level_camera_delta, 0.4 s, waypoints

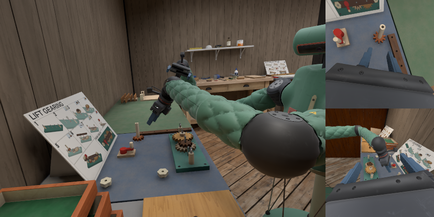R 81 64 975, -22 17 -96, -91 -39 14, 110. L -72 271 813, -54 81 25, 42 0 91, 42. Base. Camera 380, -2 25 97, 100 7 0

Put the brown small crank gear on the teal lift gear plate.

R500500500500500500500 L418488534500492501500 B500500500
